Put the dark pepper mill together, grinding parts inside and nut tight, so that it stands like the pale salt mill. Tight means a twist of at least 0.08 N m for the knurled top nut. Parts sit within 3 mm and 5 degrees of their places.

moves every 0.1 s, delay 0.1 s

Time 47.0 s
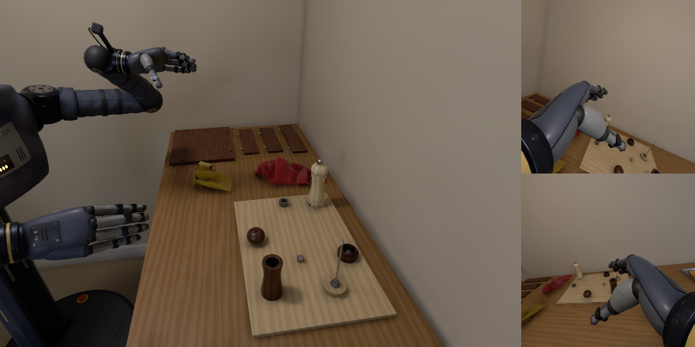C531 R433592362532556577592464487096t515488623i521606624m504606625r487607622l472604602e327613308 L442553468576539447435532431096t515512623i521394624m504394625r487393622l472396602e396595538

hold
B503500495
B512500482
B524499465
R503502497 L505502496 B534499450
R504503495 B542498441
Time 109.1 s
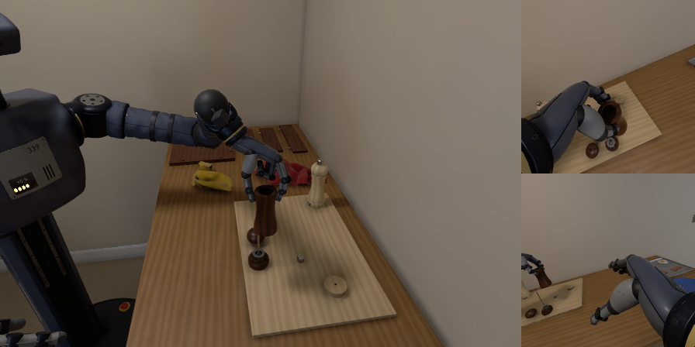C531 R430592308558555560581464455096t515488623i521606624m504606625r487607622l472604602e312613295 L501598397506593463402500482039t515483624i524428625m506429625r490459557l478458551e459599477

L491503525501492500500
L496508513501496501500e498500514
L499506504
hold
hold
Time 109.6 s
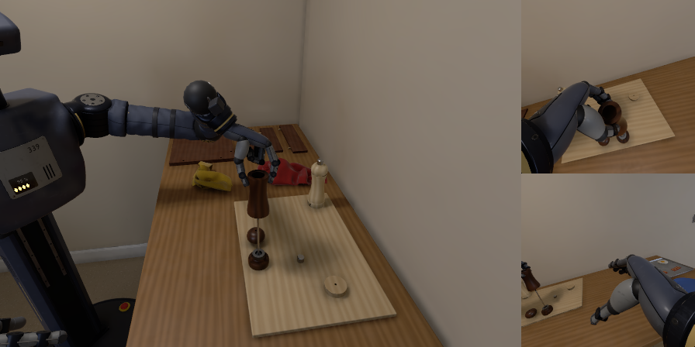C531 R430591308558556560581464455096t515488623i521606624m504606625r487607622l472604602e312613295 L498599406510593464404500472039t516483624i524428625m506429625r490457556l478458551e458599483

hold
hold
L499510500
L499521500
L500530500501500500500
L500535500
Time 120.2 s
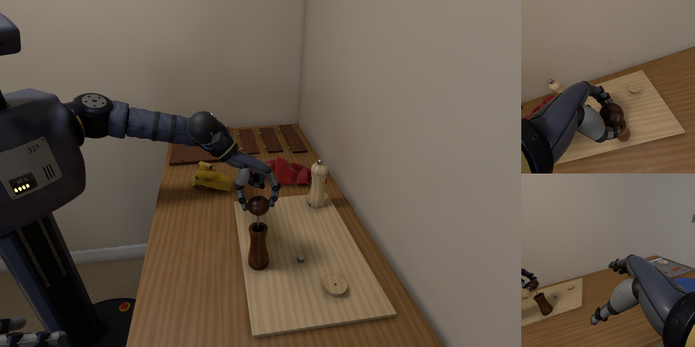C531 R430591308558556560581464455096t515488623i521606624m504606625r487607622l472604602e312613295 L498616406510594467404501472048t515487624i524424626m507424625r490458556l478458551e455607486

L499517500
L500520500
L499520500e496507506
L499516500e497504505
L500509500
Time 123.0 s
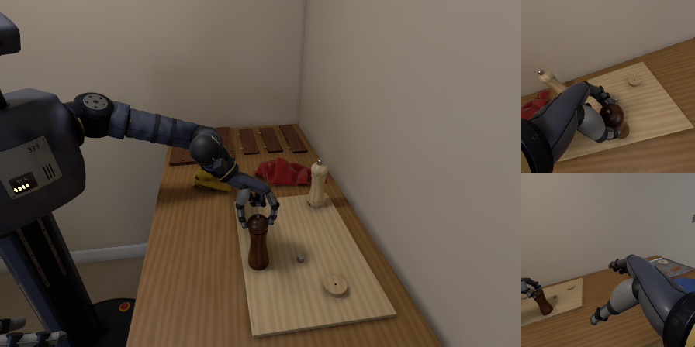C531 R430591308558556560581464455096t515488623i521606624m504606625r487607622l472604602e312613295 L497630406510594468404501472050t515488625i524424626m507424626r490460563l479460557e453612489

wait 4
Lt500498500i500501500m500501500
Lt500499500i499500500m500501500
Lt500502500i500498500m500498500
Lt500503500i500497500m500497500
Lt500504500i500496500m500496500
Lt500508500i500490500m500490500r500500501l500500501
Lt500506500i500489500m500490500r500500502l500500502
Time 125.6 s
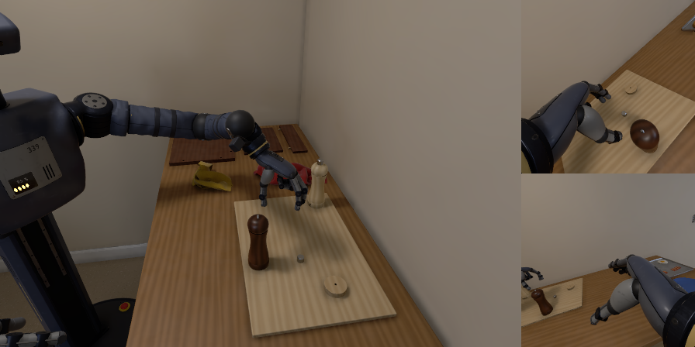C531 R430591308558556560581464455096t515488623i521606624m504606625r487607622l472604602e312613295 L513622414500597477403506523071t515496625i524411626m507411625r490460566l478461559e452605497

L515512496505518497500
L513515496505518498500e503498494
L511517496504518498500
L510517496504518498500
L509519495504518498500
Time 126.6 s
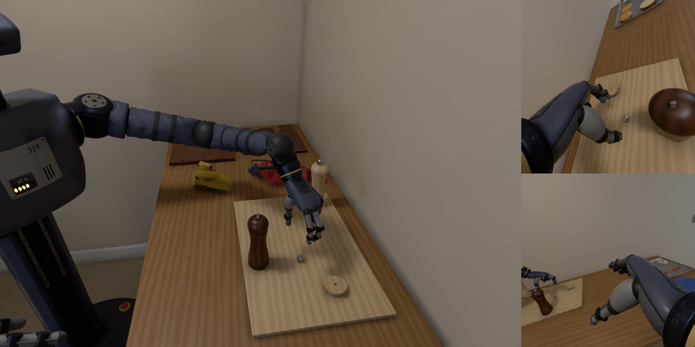C531 R430591308558556560581464455096t515488623i521606624m504606625r487607622l472604602e312613295 L524641409498600495440503580071t515496625i524411626m507411625r490460566l478461559e455607486

L504528496504513498500
L502527497502509499500
L501521499501505500500
L501509500
hold
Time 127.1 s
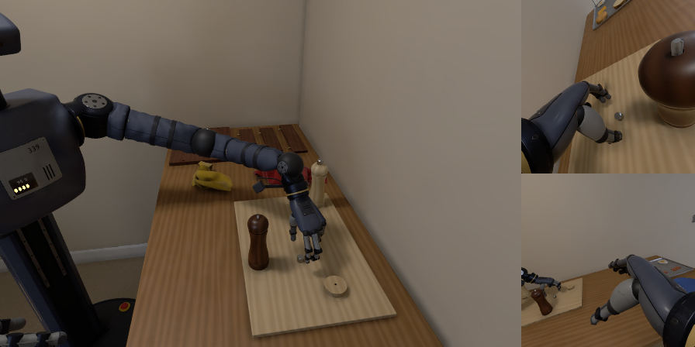C531 R430591308558556560581464455096t515488623i521606624m504606625r487607622l472604602e312613295 L526654407499600500456500590071t515496625i524411626m507411625r490460566l478461559e456611479

hold
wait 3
Ri501500500r500492501l500499501
Ri502500500m501500500r500462496l502480507
Rm502500500r502437471l505448498
Ri502500500m502500500r502446450l507438471
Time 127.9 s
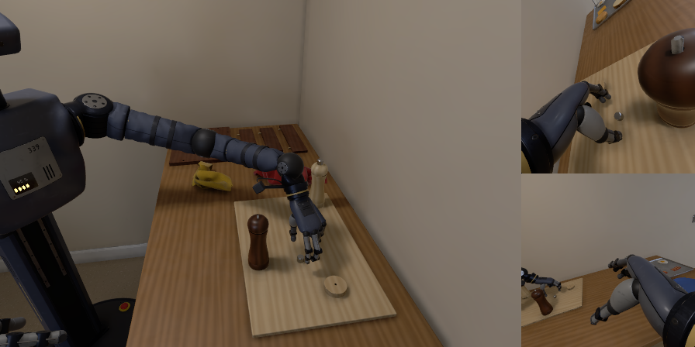C531 R430591308558556560581464455096t515488623i522605624m504606625r487581621l473592607e312613295 L526654407500600500456500590071t515496625i524411626m507411625r490460566l478461559e455611478

Rr502474451l505459452
Rr501495473l502486464
Rl500499485
Rr501500498l501500498
Rr500500498l501500498 L499505500t500494499i500507499m500508500
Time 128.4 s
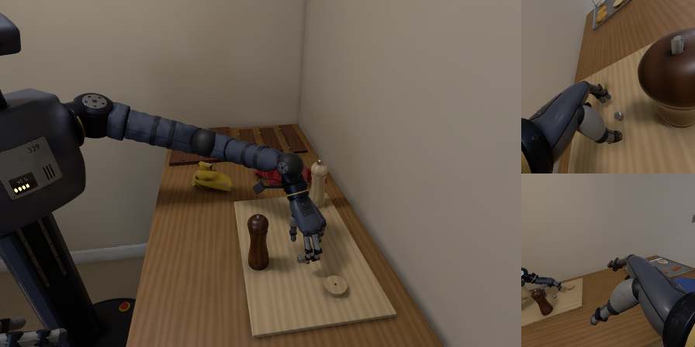C531 R430591308558556560581464455096t515488623i524605624m506606625r490540568l478538564e312613295 L526654407500600500456500590071t515496625i524411626m507411625r490460566l478461559e455611478

Rl501500498 L499514500t500490499i500510499m500512500
Rr500500499 L500520500t500490500i500511500m500512500
Rl500500498 L500520500t500489500i500506500m500505500
L500514499t500496500i500505500m500505500
Lt500497500i500505500
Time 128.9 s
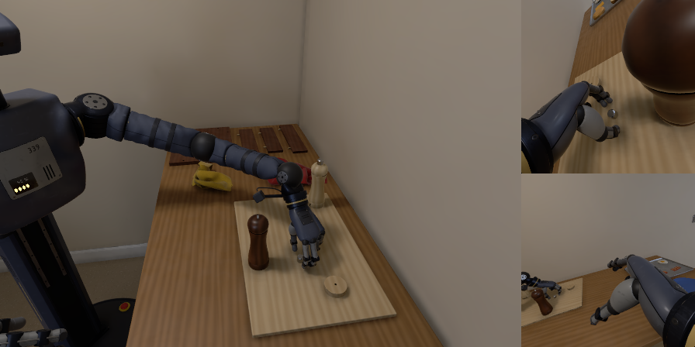C531 R430591308558556560581464455096t515488623i524605624m506606625r490540566l479538561e312613295 L526663407499600500456500590045t515482624i524423625m507423625r490460566l478461559e454614477

Rl500501499 L500501500500500499500t500501500i500501500m499500500
Lt500498500m499500500
Li500499500m500501500r500500499l500500499
Li500501500r500500498l500499498
hold
Lt500498500
hold
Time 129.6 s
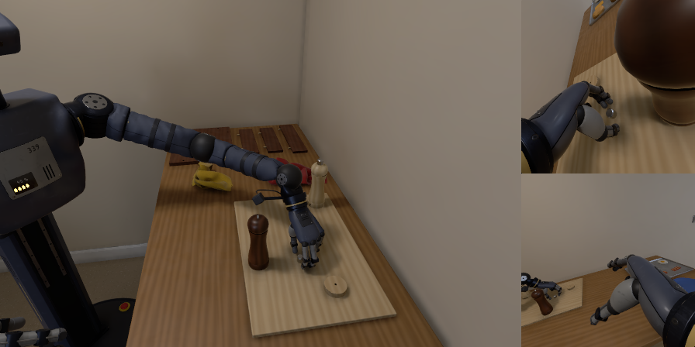C531 R430591308558556560581464455096t515488623i524605624m506606625r490540566l479539560e312613295 L526663407500600500456500590042t515482624i524425625m506426625r490460564l478460557e454614477

Rt500508501i500489501m500492500 Lt501494499i500503500m500502499
Rt500512501i500485501m500488500 Lt501488499i499505500m500505499r500499498l501500498
Rt500512501i500487500m500488500 Lt501485497i499507499m500507498r500500497
Rt500505500i500496500m500490500 Lt501488498i499507499m500506499r500500497l501499498
Rt500505500i500498500m500495500 Lt500491498i500507499m500506499r500500497l500499498
Rt500503500i500498500m501500500 Li500505499r500500497l500500498
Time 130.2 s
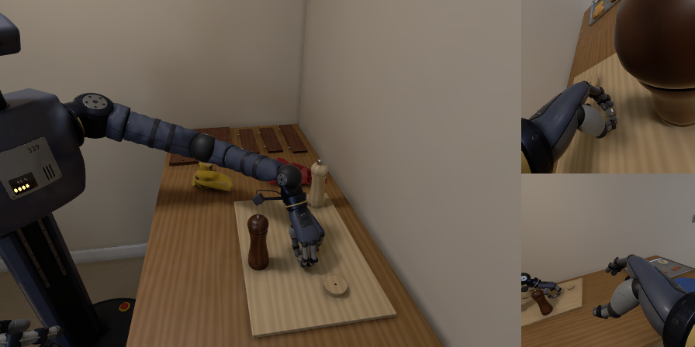C531 R430591308558556560581464455075t515501624i524590625m506591625r490540566l479539560e312613295 L526663407500600500456500590017t516466622i523433624m506434623r490459560l479459555e454614477

Rt500508501i500495500m500499500r500501499l500500499 Lt500495499i500505499m500504499r500499497l500500498
Rt500503500i500499500m500498500r500501500l501500500 Lm500504500r500499497l500499498
R504503505501500500500t500501500i500501500m500498500 L499493500500499500500t500495499i500504500l500499498
R510509514502499501500r500500501 L499481500500496500500t501494499i500504500m500504500r500499498l500499498
R518515524503499502500t500498500 L499473500500492500500t501493498i499505499
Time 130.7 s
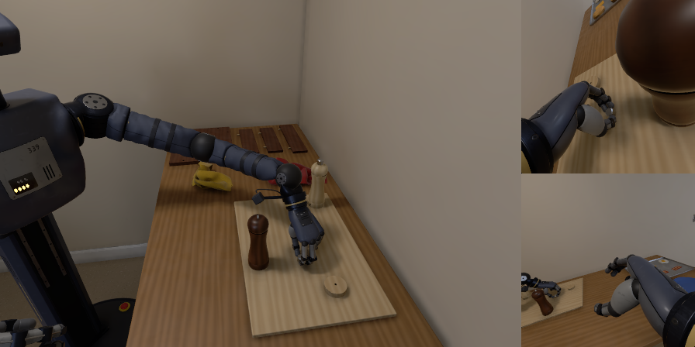C531 R432593310557555561582465455068t515505625i524589625m506589625r490541566l479539560e314614295 L526659407500600500454500589014t516465622i524436625m506437624r490458557l478458552e454613479

R524520531504499502500t500499500 L497472500500488500500t501492498i499506499m499505499r499499499e502489513
R528524536505498503500 L496476500500485500500r499499500e502490512
R529525538505498503500 L496478500500483500500m500505498e501492510
R529525538505498503500 L496481499500482500500t501491497m500505498r500499500e501494506
R528525537506499503500 L496481499500481500500e501494504
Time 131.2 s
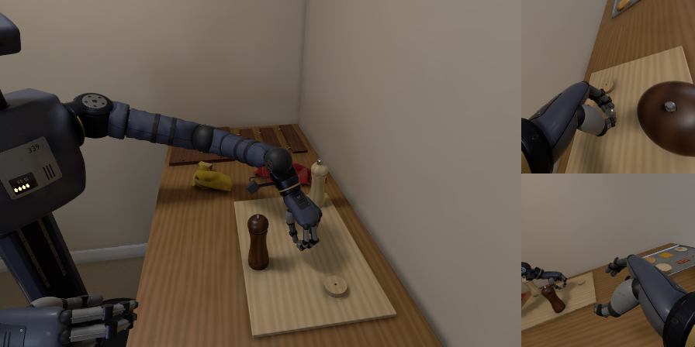C531 R445604328553553567585472455069t515505625i524589625m506589625r490540566l479539560e325621298 L524648407500600500433500574013t516465623i523437625m506438624r490457556l478458551e455609484

R528524537506499503500 L495482499500481500500e502494501
R529525538505498503500 L495482500500482500500e502494500
R529525538505498503500 L496482500500482501500
R529525537505499503500 L496482500500482501500
R528525537505499503500 L494483499500482500500
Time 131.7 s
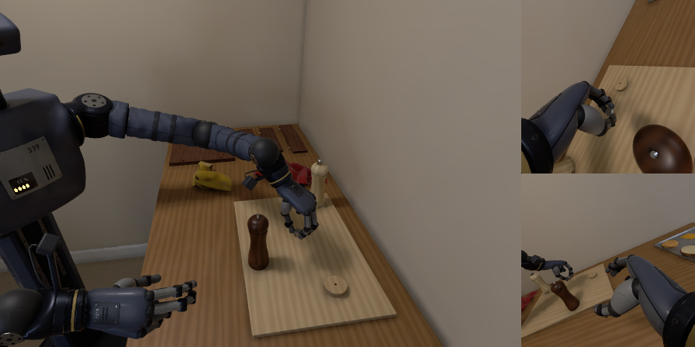C531 R462619350547548575588483456070t515504625i524589625m506589625r490540566l479539560e345633310 L522637407500600500410500544012t517465622i523437625m506438624r490457556l478458551e456606484

R528525537505498503500 L493484499500482500500
R528525538505498503500 L493484499500482500500
R529525538505499503500 L493485499500482500500
R529525537505499503500e527511532 L492486499501482500500
R528525537505499503500 L492486499501481500500
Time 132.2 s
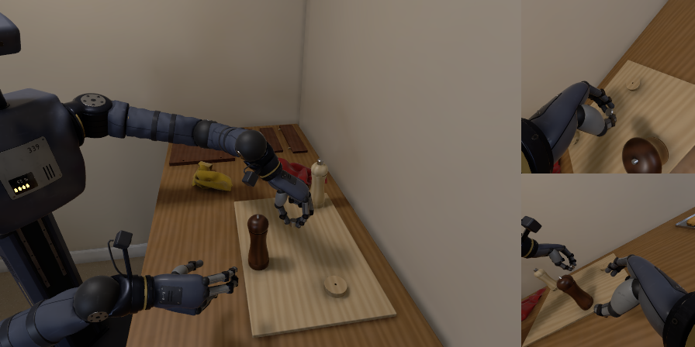C531 R476631369542543580590492457070t515504625i524589625m506589625r490540566l479539560e358638321 L518630407500600500401500514012t517465622i523437625m506438624r490457556l478458551e457604480

R527525538505499503500 L491487499500481500500
R527524537505499503500 L490488499500482501500t499491497m500505498
R523520532504499502500 L490488499501482501500
R517515526 L490489498501482500500e502492485
R509509516501500500500 L488491498500482500500
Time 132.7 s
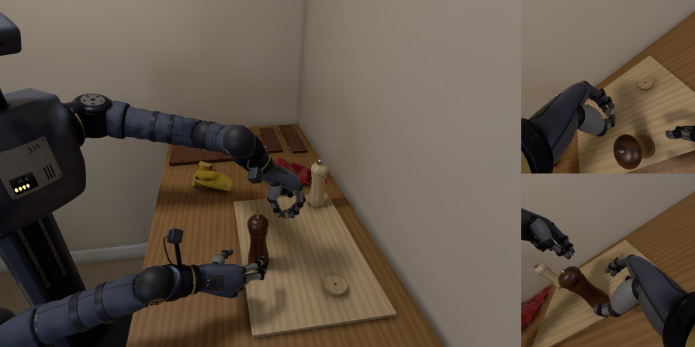C531 R490644389537538585592500460070t515504625i524589625m506589625r490540566l479539560e372640337 L513623406500600500402500479012t516465622i523437625m506438624r490457556l478458551e459602472

R503503506 L487490499500482500500
L486491499501482500500e502490486
L486492497501482501500e504473492
R500500500 L486494497500482501500e505456497
Re500500501 L485494499500482500500e503453498
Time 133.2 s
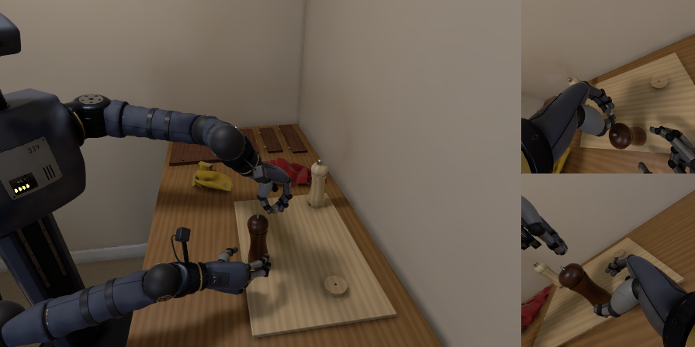C531 R492645391537537585592500460070t515504625i524589625m506589625r490540566l479539560e374640341 L506618405500600500415500448012t516465622i523437625m506438624r490457556l478458551e460595466

L484496501500482500500e500457495
L483497500500482501500e498462491
L485500499500485501500e497473492
L489506499500489500500e498488494
L494508500500493500500e500499494
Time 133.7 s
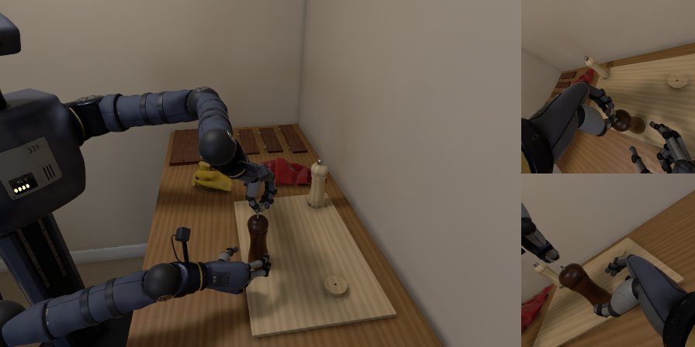C531 R492645391537537585591500460070t515504625i524589625m506589625r490540566l479539560e374640341 L497618405500600500436500423012t516465622i523437625m506438624r490457556l478458551e460573463

L498504500e500500498
hold
hold
hold
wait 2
R504503509
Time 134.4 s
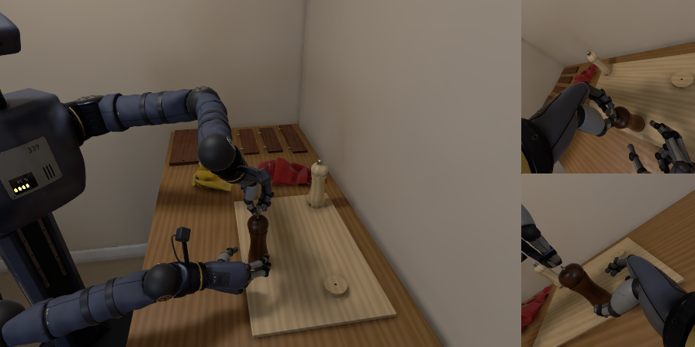C531 R492645392537537585591500460070t515504625i524589625m506589625r490540566l479539560e374640341 L497619405500600500438500421012t516465622i523437625m506438624r490457556l478458551e460573462

R507507518 L499500500
R509509522
R509509521e511494510
R508507519e511491505
R507506514e510491503
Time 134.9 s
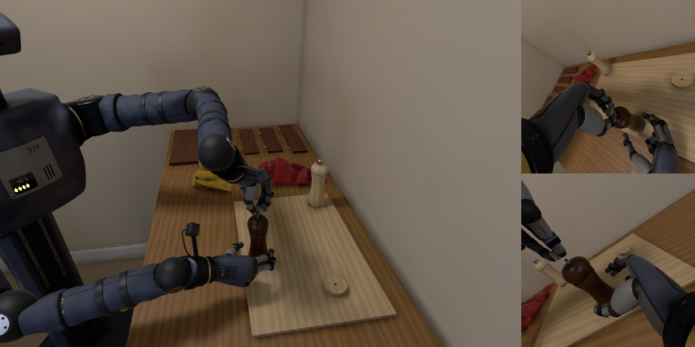C531 R495649400537537585592500460070t515504625i524589625m506589625r490540566l479539560e378638347 L497619405500600500438500421012t516465622i523437625m506438624r490457556l478458551e460573462

R504504508e506495502
Re502498501
Lt501491498i499506499m500506498
hold
Rt500503500i500496500m500496500
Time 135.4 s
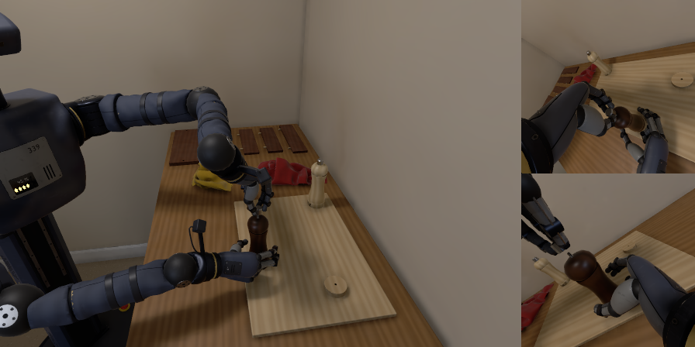C531 R497650404538537585591500460070t515504625i524589625m506589625r490540566l479539560e381636348 L497619405500600500438500421012t516465623i523438625m506438624r490457556l478458551e460573462

Rt500504500i500495500m500495500
Rt500504500i500495500m500495500
Rt500504500i500495500m500495500
Rt500504500i500495500m500495500
Rt500504500i500495500m500495500
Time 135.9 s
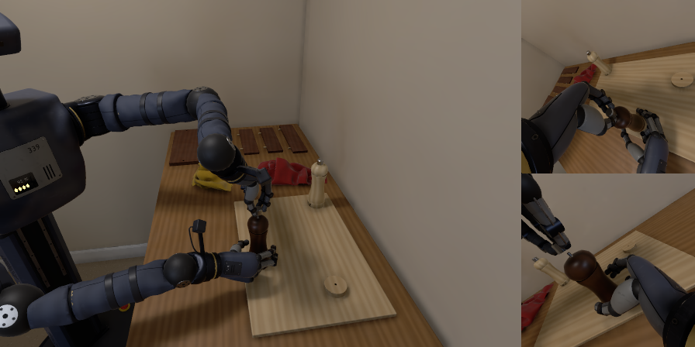C531 R497650404538537585591500460058t515509625i524582625m506583625r490540566l479539560e381636348 L497619405500600500438500421012t516465623i523438625m506439624r490457556l478458551e460573462

Rt500504500i500495500m500495500
Rt500504500i500495500m500495500 Lt500489496
Rt500504500i500495500m500495500
Rt500504500i500495500m500495500
Rt500499500i500495500m500495500
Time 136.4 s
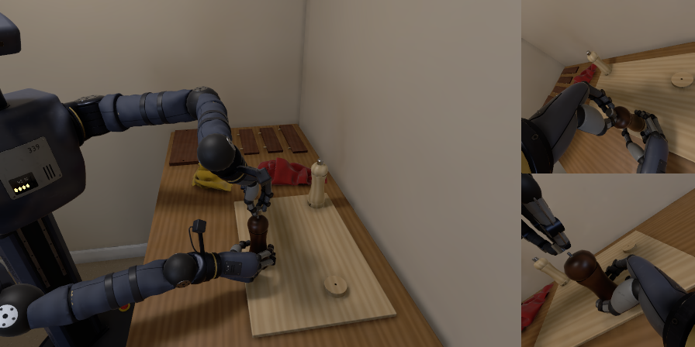C531 R497650404537537585591500460046t515514625i524575625m506576625r490540566l479539560e381636348 L497619405500600500438500421012t516465623i523438625m506439624r490457556l478458551e460573462

Rt500499500i500495500m500499500
Rt500502500i500499500m500499500
Rt501519497i499495499m500493498r500500498l500500499
Rt502533492i498488497m499486495r500500497l500500497
Rt503541486i498482494m499481492
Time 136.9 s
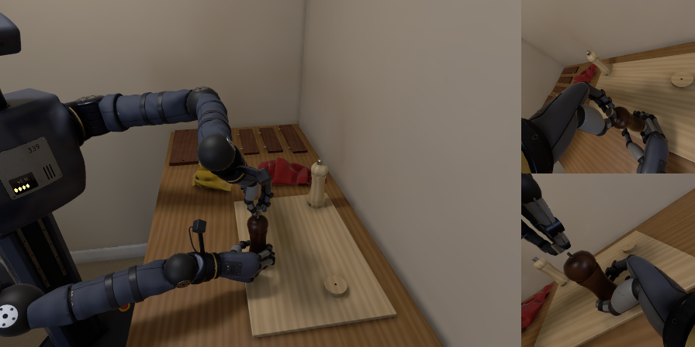C531 R497650404537537585591500460041t515516624i524571626m507573626r490540565l479539559e381636348 L497619405500600500438500421012t516465623i523438625m506439624r490457556l478458551e460573462

Rt503539487i498481494m499480492r500500497l500500497
Rt504540487i498479494m499478492r500500497l501500497
hold
R499503500t504540486r500500497l500501498
R499506499m500479492l500500498e500498496
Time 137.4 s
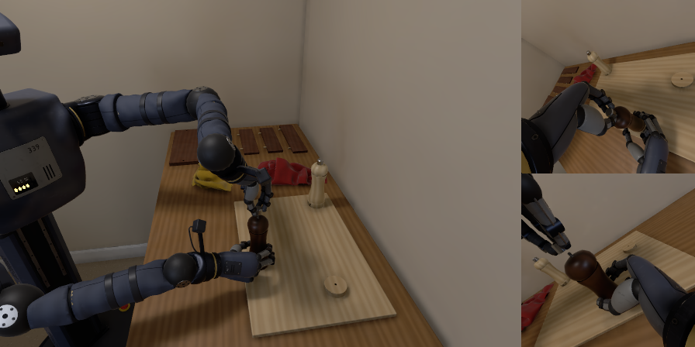C531 R497650404538537585591500460039t515517624i524571625m506573625r491540561l480539555e381636348 L497619405500600500438500421012t516465623i523438625m506439624r490457556l478458551e460573462

R499509499r499500497l500500498e501496494
R499511499e501497495
Re500499498
R499510499t501540486r500501499l500501499
hold
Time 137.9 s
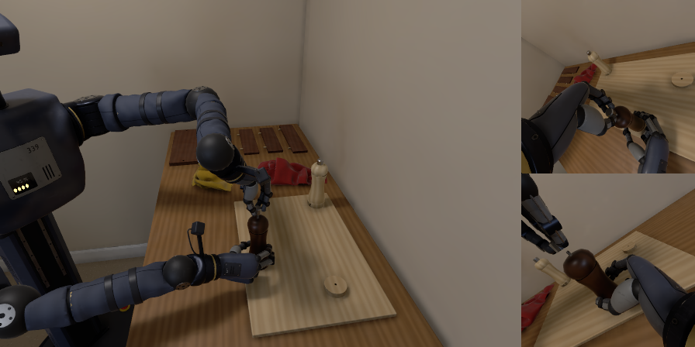C531 R497651404538536585591499460039t517518624i525571625m508573625r490540558l479540552e381634346 L496619405500600500438500421012t516465623i523438625m506439624r490457556l478458551e460573462

hold
Rt500540486r500501499l500501499
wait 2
Rr500502499l500501500 L500503499499500496500e500496501
L499505499499500492500e499491504
L499504499499500494500e499491502
L501503500e499493500
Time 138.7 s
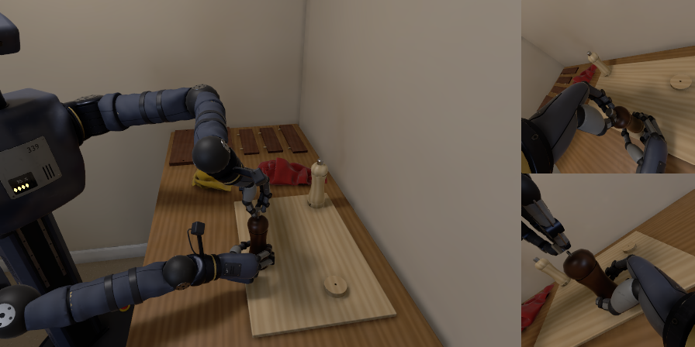C531 R497651404538536585591499460039t517518624i525571626m508573625r490543556l478542551e381634346 L496621405507600499438504421012t516465623i523438625m506439624r490457556l478458551e459571463

Le499494499
L501501500
L500501500e499494499
L499501500e499493498
L500501499e498491498
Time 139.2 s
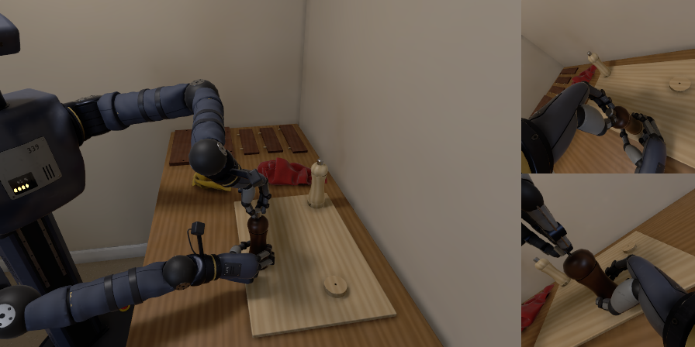C531 R497651404538536585591499460039t517518624i525571626m508573625r490543556l478542551e381634345 L496621405508600499439504421012t516465623i523438625m506439624r490457556l478458551e459567463

L501501498e498492498
L502501498t499490497i499506498e499495496
Rt499540486 Le499495498
L502503501
L501504501e499495499
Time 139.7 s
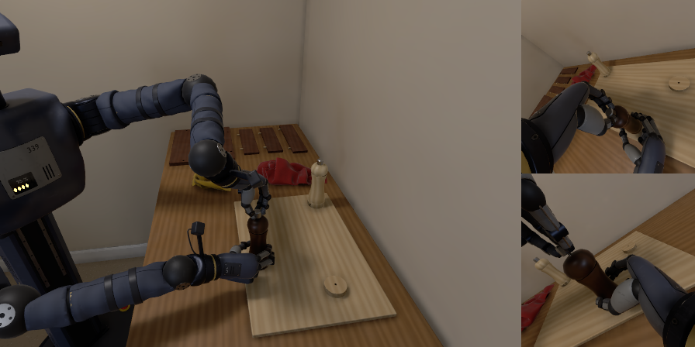C531 R497651404538536585591499460039t517518624i525571626m508573625r490543556l478542551e381634346 L496621404508600499438504421012t516465623i523438625m506439624r490457556l478458551e458564462

hold
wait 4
L501501500
hold
L502502500
hold
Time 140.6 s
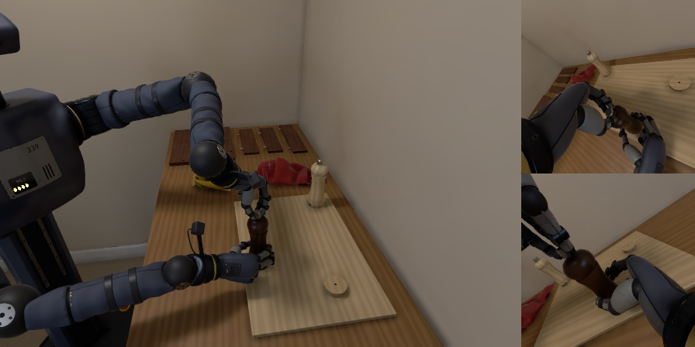C531 R497651404538536585591499460039t517518624i525571626m508573625r490543556l478542551e381634346 L496622405508600499438504421012t516465623i523438625m506439624r490457556l478458551e458563462

hold
Rt498540486
hold
L501502500500503500500t501486495i499506498m500507497
L501502501500522500500t502480492i498510497m500510496
L502502501500543500500t502479491e499495542
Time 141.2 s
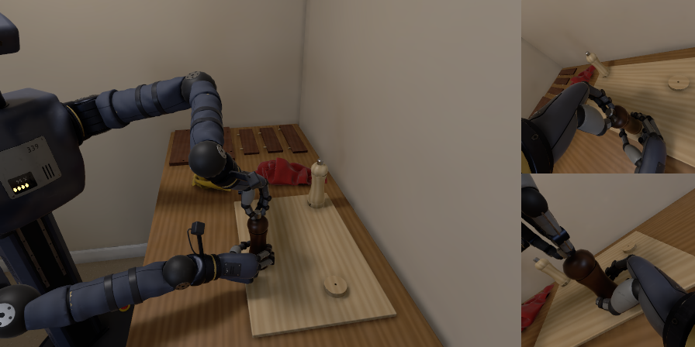C531 R497651404538536585591499460039t517518624i525571626m508573625r490543556l478542551e381634346 L496622405508600499434504425011t516465623i523438625m506439624r490457556l478458551e458563463

L501502502500553501500t502478491i498511496m500511495
L501501502500552501500
L501497501500533500500t501479492
L501493500499516499500e496498516
L501494498499524500500e494499524
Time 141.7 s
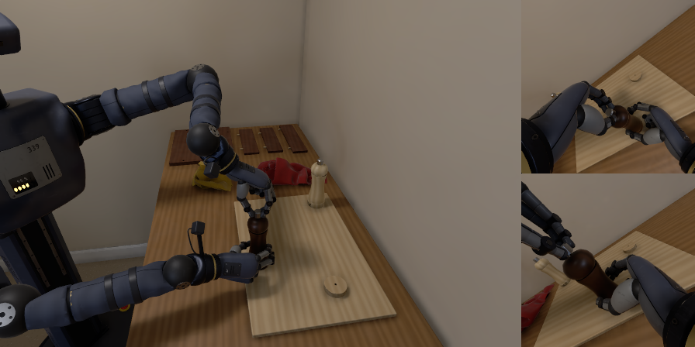C531 R497651404538536585591499460039t517517624i525571626m508573625r490543556l478542551e381634345 L496621405505600494400504493011t517464623i523438625m506439624r490457556l478458551e456563486

L502497500500540501500e492507535
L502497502499546500500
L503497502499545500500e491507529
L503497500499542500500
L503497499498539500500
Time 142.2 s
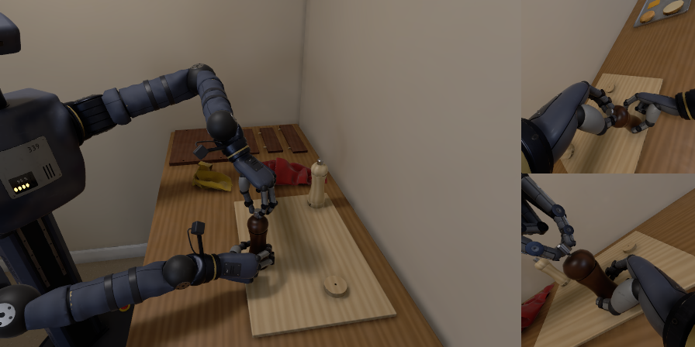C531 R497651404538536585591499460039t517517624i525571626m508573625r490543556l478542551e381634345 L496621406499600494424503565011t517464623i523438625m506439624r490457556l478458551e452567501

L503497500498538500500
L503497500499538500500
L503497499499539500500t500478491
L502497498499541500500
L502497498500545500500
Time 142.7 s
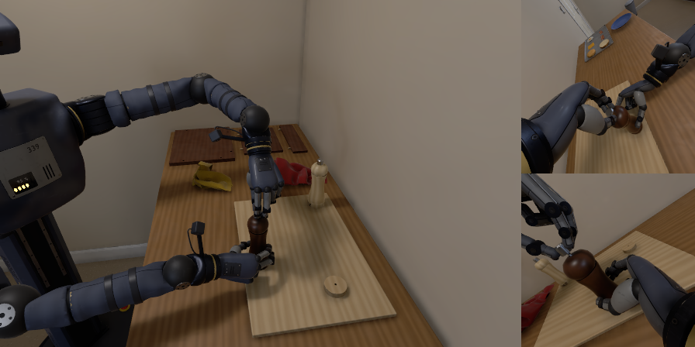C531 R497651404538536585591499460039t517517624i525571626m508573625r490543556l478542551e381634345 L497621406495600495479504598011t517464623i523438625m506439624r490457556l478458551e454574500

L502497498500548500500
Rt497540486m498480493 L502498498500550500500
L501498498500550500500
L501497498500547501500
L501498498501543501500
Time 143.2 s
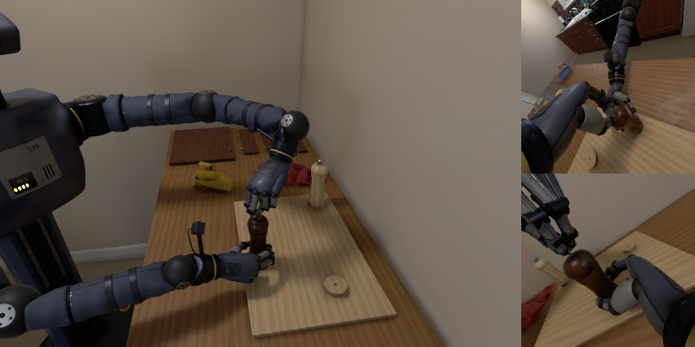C531 R497651404538536585591499460039t516517624i524571626m507573625r490543556l478542551e381634346 L498621406493600500569505572011t517464623i523438625m506439625r490457556l478458551e461580469

L500497499501532500500
L499497500502515499500
L500497501
L501497501501501500500
L501497500
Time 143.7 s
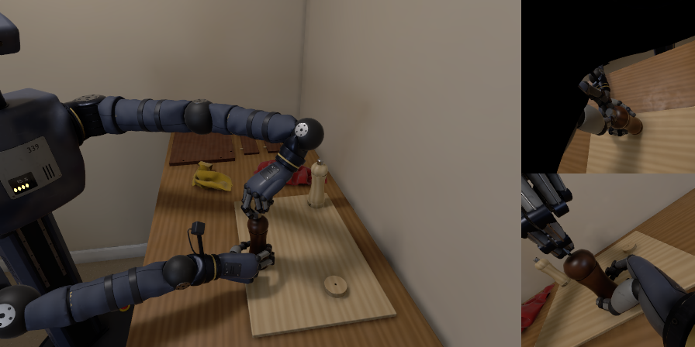C531 R497651404538536585591499460039t516518624i524571626m507573625r490543556l478542551e381634346 L497621405493600503587504550011t517464623i523438625m506439625r490457556l478458551e459579454

hold
hold
L500502500t499489496i499506499m500506498
L499507500500497500500t500499500i500501500m500501500
L500507500501481500500t500502500i500499500m500498500e504501537
